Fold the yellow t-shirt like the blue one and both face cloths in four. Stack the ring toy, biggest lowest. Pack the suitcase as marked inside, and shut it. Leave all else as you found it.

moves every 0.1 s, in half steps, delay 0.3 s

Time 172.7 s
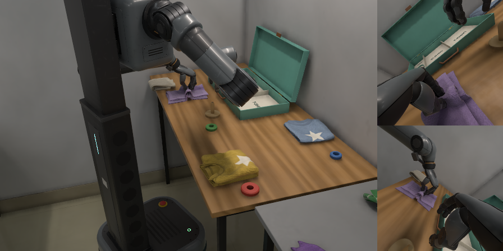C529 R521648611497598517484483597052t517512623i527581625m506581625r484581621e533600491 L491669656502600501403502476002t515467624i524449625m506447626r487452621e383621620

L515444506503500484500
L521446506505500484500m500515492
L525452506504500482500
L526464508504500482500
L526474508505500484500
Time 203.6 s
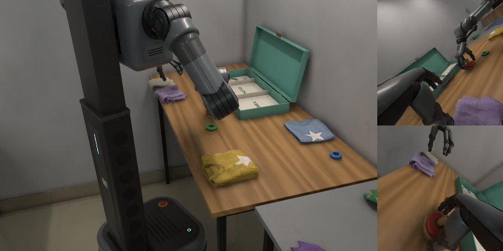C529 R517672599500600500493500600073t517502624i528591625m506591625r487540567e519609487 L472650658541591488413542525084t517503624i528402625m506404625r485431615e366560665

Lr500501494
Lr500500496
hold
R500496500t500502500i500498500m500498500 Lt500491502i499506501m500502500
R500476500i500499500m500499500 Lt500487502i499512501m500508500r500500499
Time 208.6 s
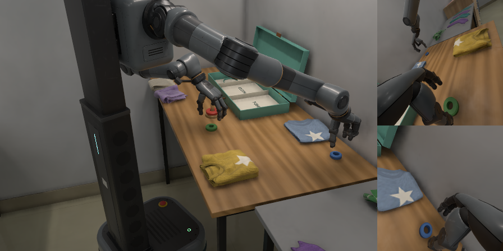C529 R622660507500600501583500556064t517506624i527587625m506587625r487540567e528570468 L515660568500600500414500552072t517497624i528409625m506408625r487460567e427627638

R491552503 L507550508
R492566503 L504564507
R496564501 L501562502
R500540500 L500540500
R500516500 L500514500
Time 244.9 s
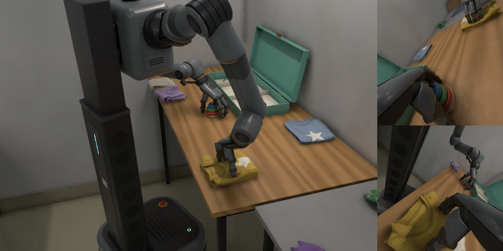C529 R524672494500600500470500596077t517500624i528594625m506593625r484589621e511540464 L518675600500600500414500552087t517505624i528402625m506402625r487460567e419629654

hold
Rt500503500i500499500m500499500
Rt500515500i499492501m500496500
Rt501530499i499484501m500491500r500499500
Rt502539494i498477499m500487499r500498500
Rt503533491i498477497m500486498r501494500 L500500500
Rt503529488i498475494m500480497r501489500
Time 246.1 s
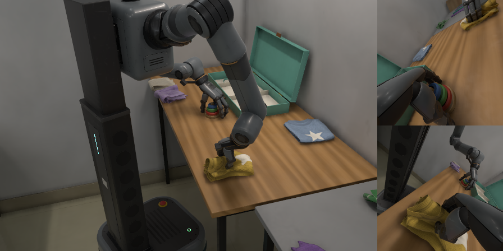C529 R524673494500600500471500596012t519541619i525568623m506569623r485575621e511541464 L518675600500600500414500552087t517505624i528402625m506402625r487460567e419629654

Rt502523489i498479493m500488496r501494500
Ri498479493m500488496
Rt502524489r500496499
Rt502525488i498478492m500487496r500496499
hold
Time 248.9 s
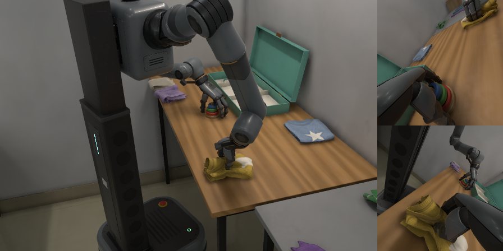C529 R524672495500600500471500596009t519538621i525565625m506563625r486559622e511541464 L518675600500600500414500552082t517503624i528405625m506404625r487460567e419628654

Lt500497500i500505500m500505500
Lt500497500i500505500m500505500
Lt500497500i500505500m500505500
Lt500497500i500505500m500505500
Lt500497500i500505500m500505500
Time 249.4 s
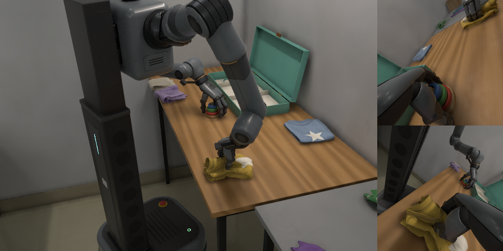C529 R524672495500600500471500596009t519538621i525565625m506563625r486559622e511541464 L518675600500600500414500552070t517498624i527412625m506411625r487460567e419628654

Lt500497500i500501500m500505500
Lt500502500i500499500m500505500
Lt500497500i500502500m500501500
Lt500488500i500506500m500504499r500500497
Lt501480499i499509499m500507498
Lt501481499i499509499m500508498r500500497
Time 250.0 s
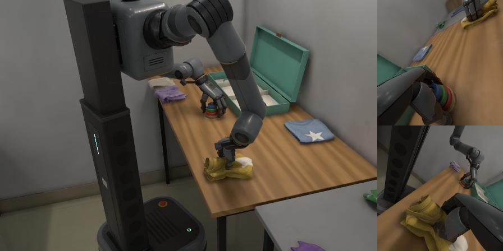C529 R524672495500600500471500596009t519538621i525565625m506563625r486559622e511541464 L518675600500600500414500552062t517497624i527416625m506419625r487460567e419628654

Lt501480499i499510499m500510498r500500497
Lr500500497
Li499510499r500500497
L502502499r500500497
hold
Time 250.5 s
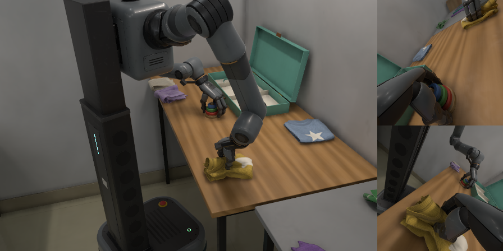C529 R524672495500600500471500596009t519538621i525565625m506563625r486559622e511541464 L518675600500600500414500552059t517494624i527418625m506419624r487460562e419628654

Lr500499498
hold
hold
Lr500499498
hold
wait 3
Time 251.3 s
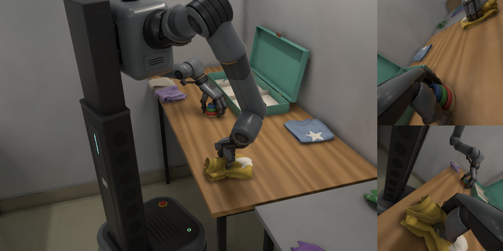C529 R524672495500600500471500596009t519538621i525565625m506563625r486559622e511541464 L518675600500600500414500552059t517494624i527419624m506419624r487458557e419629654

R501498497 L500494500
R501490497 L500484500
R501482497 L502474499
R500476500 L500470500
R498472501i498476490 L499466498
R498472501 L500466500
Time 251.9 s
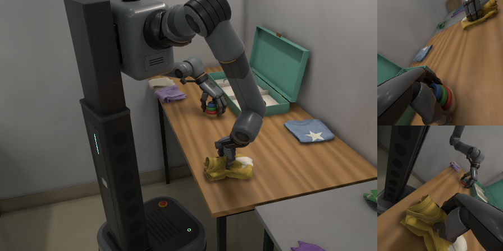C529 R524671494500600500471500596009t519538621i525565625m506562625r486558622e510540464 L518673600500600500414500552059t517494624i527419624m506419624r487458556e419628655

R500470500 L500466500
R500474500 L500470500
R500478500 L500474500
R500482500 L500478500
R500488500 L500488500
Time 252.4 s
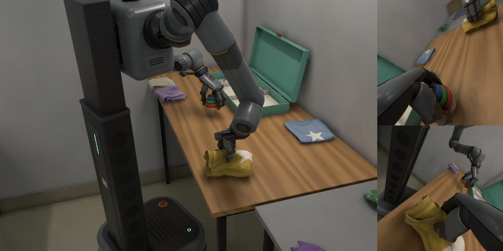C529 R524663494500600500471500596009t519538621i525565625m506562625r486558622e502535464 L518664600500600500414500552059t517494624i527419624m506419624r487458556e421627656

L500496500
hold
hold
hold
Lt502480498r500499500
hold
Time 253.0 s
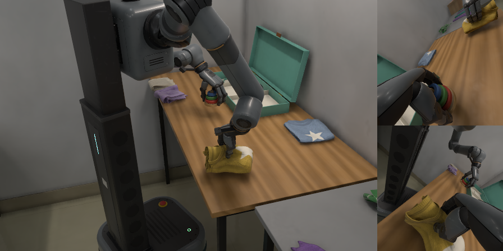C529 R524660494500600500471500596009t519538621i525565625m506562625r486558622e498533464 L518660600500600500414500552059t517494624i527419624m506419624r487458556e422627657

hold
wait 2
R511490507 L498498511500496500500
R522478516 L498496524500494500500
R526472521 L498494532500494500500
R527474523 L497494535500494500500
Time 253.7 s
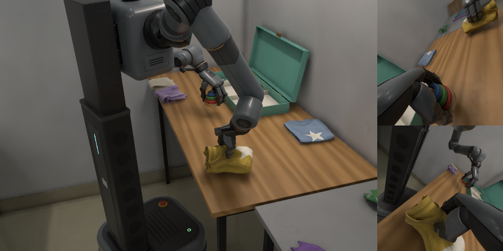C529 R524660494500600500471500596009t520538621i525565625m506562625r486558622e499533464 L518660600500600500414500551058t517494624i527418624m506419624r486457556e422627657

R530478526 L497496535498492501500
R533482529 L500496536500492500500
R535484535502500499500 L501494540500492500500
R537488540 L501494542500490500500
R538490544 L500494544501490502500
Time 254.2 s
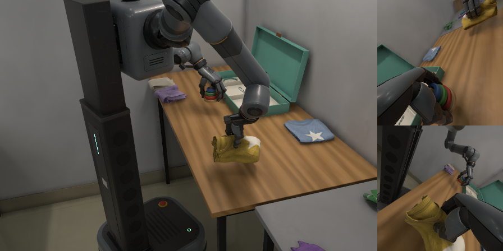C529 R532654500500600500471500596009t520538621i525565625m506562625r486558622e498531465 L518659609500600500411500545058t517494624i527418624m506419624r486457556e418625659

R539488548500502500500 L500494544500490500500
R541490552 L503494546500490500500
R541492558 L503496547500490500500
R542492562 L505496551502488499500
R538492563502502499500 L505496551500488500500
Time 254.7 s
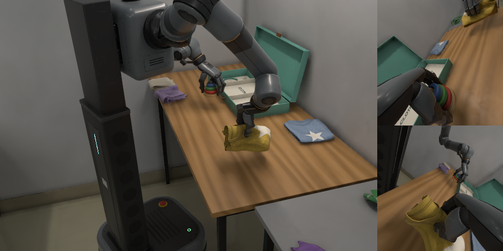C529 R542650512500600500471500596009t519538621i525565625m506562625r486558622e504533465 L518658621500600500407500537058t517494624i527418624m506419624r486457556e414622663

R536492564 L505498553500488500500
R535494566 L507498552500488500500
R533494567 L509498552500488500500
R534494569502502499500 L512498555502488499500
R533494571 L513498557501490502500
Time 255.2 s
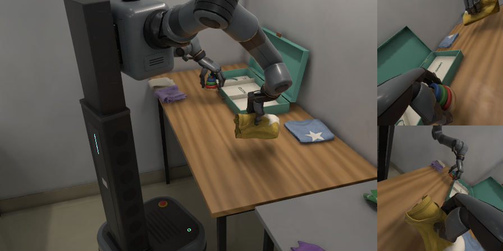C529 R553649529500600500472500596009t519538621i525565625m506562625r486558622e515537467 L520657635500600500404500527058t517494624i527418624m506419624r486457556e411619665

R531496574 L513498557500490500500
R530496576500502500500 L515498556500488500500
R530494576 L517498556500488500500
R526494578501502497500 L521498554500488500500
R522496577 L521498554502488499500
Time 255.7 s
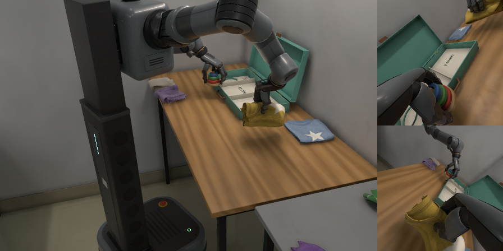C529 R562648548499600500473500596009t519538621i525565625m506562625r486558622e528542472 L523656650500600500401500517058t517494624i527418624m506419624r486457556e411617668

R517498575502502499500 L520498552502488499500
R512498574 L521498550500490500500
R509498571 L521500548500490500500
R505498570 L522500547502490499500
R500498568 L522500545500490500500
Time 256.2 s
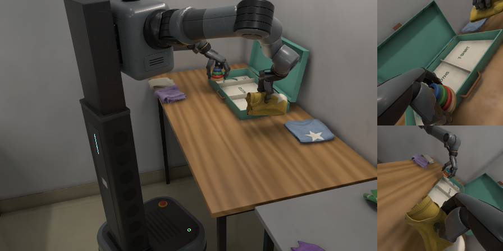C529 R569647568500600500475500597009t519538621i525565625m506562625r486558622e540549481 L529656664500600500400500506058t517494624i527418624m506419624r486457556e415615670

R499498566e529510543 L521498544500490500500
R498500564 L522498541500490500500
R498502562 L524500538502490499500
R497502558 L522502535502490499500
R497500558 L524502534500492500500
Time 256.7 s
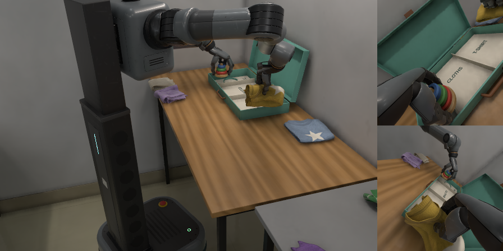C529 R570647587500600500475500597009t519538621i525565625m506562625r486558622e550554491 L535656677500600500400500496058t517494624i527418624m506419624r486457556e421614671

R495500554 L524502532500492500500
R493502553 L523502530502492499500
R491502549 L522502526502492499500
R493502547 L521502525500494500500
R491502541e510502535 L520502523500494500500
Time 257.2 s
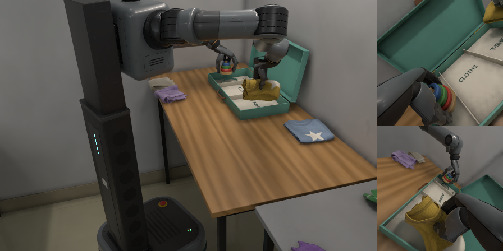C529 R569647603500600500475500597009t519538621i525565625m506562625r486558622e556558503 L541657686500600500401500488058t517494624i527418624m506419624r486457556e428613672

R491500537 L517500520500494500500
R493500523 L510500511
R498500507
L499498498501500497500
hold
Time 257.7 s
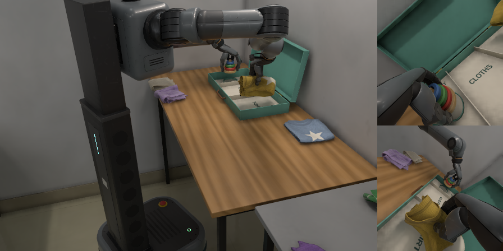C529 R567648614500600500475500597009t519538621i525565625m506562625r486558622e559559513 L547657692499600500402499482058t517494624i527418624m506419624r486457556e435612672

hold
hold
hold
hold
hold
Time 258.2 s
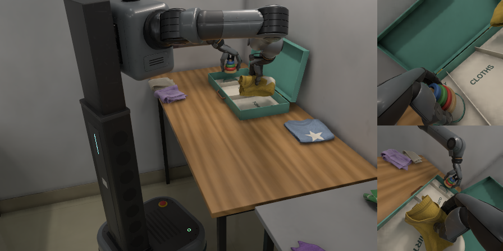C529 R567648615500600500475500597009t519538621i525565625m506562625r486558622e559560514 L547657692501600500402501482058t517494624i527418624m506419624r486457556e435612671

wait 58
R499508498 L501504502
R499518498 L502510506
R501526497 L504516507
R501528497 L504518507
R501532496 L503520503
R499534496500502500500 L501522502
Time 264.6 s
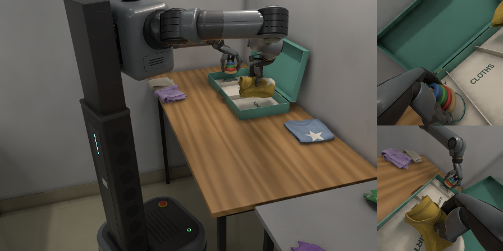C529 R567650614500600500475500597009t519538621i525565625m506562625r486558622e559561514 L547658693501600500402501483058t517494624i527418624m506419624r486457556e435612671

R499534498 L500522500
R500534500 L500522500
R500534500 L500522500
R500532500 L498520501
R500526500e501508508 L500518500
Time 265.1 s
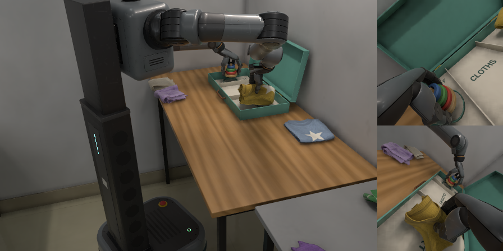C529 R568658614500600500476500597009t519538621i525565625m506562625r486558622e560565516 L548664694500600500402500482058t517494624i527418624m506419624r486457556e437613670

R497520499e501506510 L499514498
R500510500
hold
L500500500
hold
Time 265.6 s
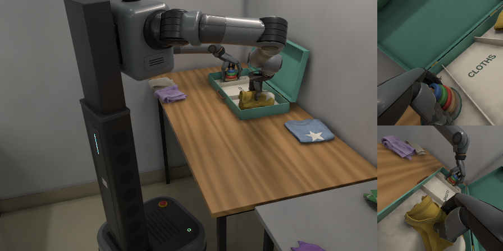C529 R567666614500600500476500597009t519538621i525565625m506562625r486558622e560569518 L548670694500600500402500483058t517494624i527418624m506419624r486457556e437615669

hold
R500502500
R500506500 L500502500
R499510498 L500504500
R497510499 L500506500
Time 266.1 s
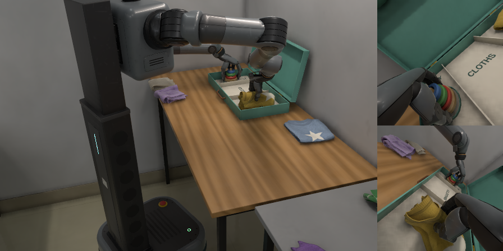C529 R568667614500600500476500597009t519538621i525565625m506562625r486558622e560569518 L548670694500600500402500482058t517494624i527418624m506419624r486457556e437615669

R498512501 L500506500
R500512500 L499508498
R500510500
R502508499 L497510499499500503500
hold
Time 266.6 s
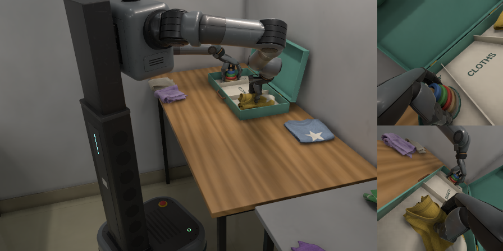C529 R567670614500600500476500597009t519538621i525565625m506562625r486558622e560571519 L548671694501600501402501482058t517494623i527419624m506420624r486457556e438615668

R501504502
hold
hold
R500502500
hold
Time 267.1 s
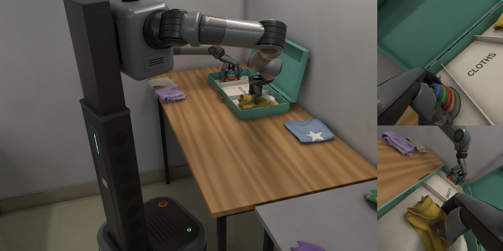C529 R568671614500600500476500597009t519538621i525565625m506562625r486558622e560572519 L548671694501600501402501482058t517494623i527419624m506420624r486457556e438615668

hold
L497506499
L497502499
L497500499
L499498498
L497498497
L496498495
hold
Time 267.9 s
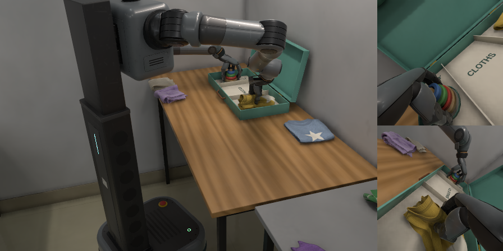C529 R568671614500600500476500597009t519538621i525565625m506562625r486558622e560572519 L548671694501600500402501482058t517494623i527418624m506419624r486457556e437615668

hold
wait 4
L500502500
hold
L500504500
hold
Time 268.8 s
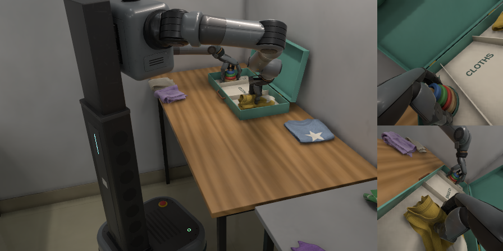C529 R568671614500600500476500597009t519538621i525565625m506562625r486558622e560572519 L547671693500600500402500482058t517494623i527419624m506419624r486457556e437615668

hold
Lt501490500i500505500m500505499
Lt500501500i500501500m500501500
Li500499500m500499500
Lt500501500i500498500m500498500
Lt500501500i500497500m500497500
Lt500502500i500496500m500496500
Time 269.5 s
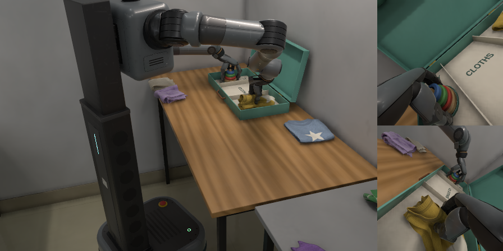C529 R568671614500600500476500597009t519538621i525565625m506562625r486558622e560572519 L547671693501600500402501482061t517496623i527418624m506419624r486457556e437615668

Lt500507500i501487500m500487500r500501504
L503502501t500506500m500483500r500503506
Lt500502500m500481500r500503507
Li500498500m500487500r500501505
Lm500500501r500500504
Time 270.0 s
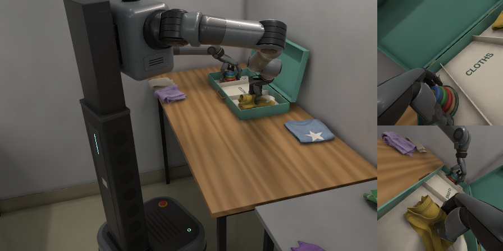C529 R567671614500600500476500597009t519538621i525565625m506562625r486558622e560572519 L547671693500600500402500482076t517502623i528407625m506412624r487459560e437615668

Lm500505500
Lm500505500r500500502
L500498500m500503500
hold
hold
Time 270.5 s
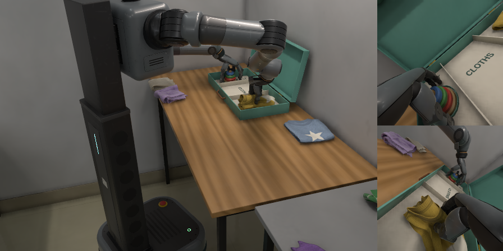C529 R568671614500600500476500597009t519538621i525565625m506562625r486558622e560572519 L547671693500600500402500482080t517501623i528405625m506404624r487460566e437615668

hold
hold
hold
R500504500
R500506500
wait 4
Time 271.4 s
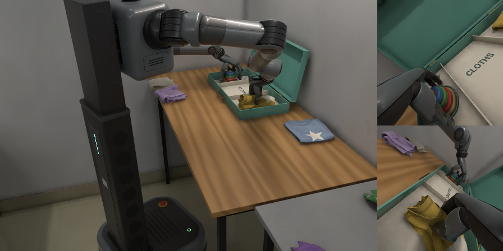C529 R568671614500600500476500597009t519538621i525565625m506562625r486558622e560572519 L547671693500600500402500482079t517501623i528405625m506405625r487460567e437615668

Ri498476491 L500496500
R500504500t501517493i499486495m500495497r500506500 L500490500
Rt498489503i501509501m500515501r498522501 L500482500
Rt498466503i502526500m500529500r497533499 L500474500
Rt498461501i503529499m500527499 L500466500
Rt499464498i502525498m500524498r498518498 L500462500
Rt499476496i502516497m500516498r499512498 L500462500
Rt500485496m500511498 L501462502
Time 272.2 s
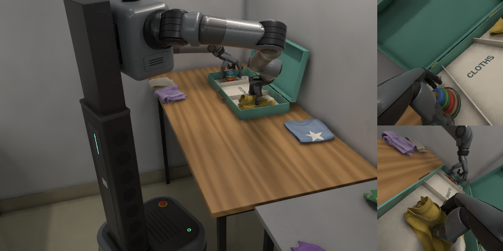C529 R568671614500600500476500597032t518527624i526575626m506576626r485578623e560572520 L547667693500600500402500482079t517501623i528405625m506405625r487460567e436615669

Rt500498500i500501500m500503500r500500499 L500466500
R500502500t501517503i499490502m500493501r501493501 L500472500
Rt501531503i499482503m500488502r501492501 L500480500
Rt502541499i498477502m500485501 L500486500
Rt501530497i499482500m500489500r500496500
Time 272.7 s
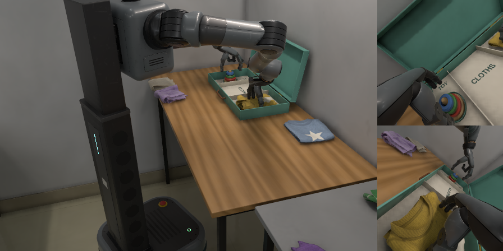C529 R568671614500600500476500597095t517490621i529601623m506601623r483598620e560572520 L547657693500600500402500482079t517501623i528405625m506405625r487460567e436612671

Rt501518495i499485497m500486498r501493500
Rt500508497i499486497m500483499r501488500
Rt500499500i499492499m500487500r501485500
Rt499495501i500497500r501485500
R499502498i500499500m500496500r501487500
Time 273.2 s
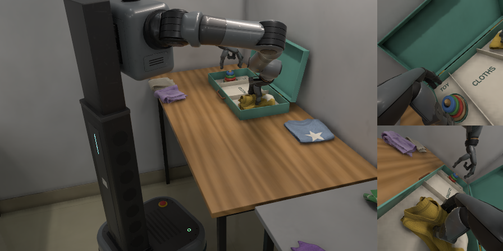C529 R568671614500600500476500597030t518533622i526575625m506583624r484587621e560572520 L547654693500600500402500482079t517501623i528405625m506405625r487460567e436611672

Rt500496501
Rt500497501m500499500
R500502500t500497501
Ri500500501r500498500
hold
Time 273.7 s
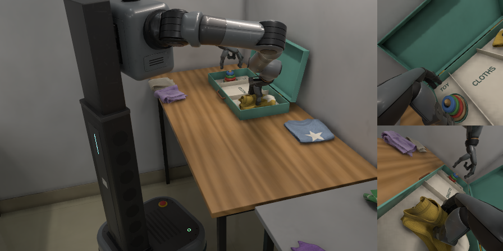C529 R568672614500600500476500597024t517529622i526569624m506570624r486567621e560572520 L547654693500600500402500482079t517501623i528405625m506405625r487460567e436611672

Rt500498500
Rm500499501r500498500
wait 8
Rt499495501i500505500m500505500r500505500
Rt499484502i502516501m500516501r499514501
Rt499475501i502525500m500520501r497528500
Rt500476499i502523499m500523499
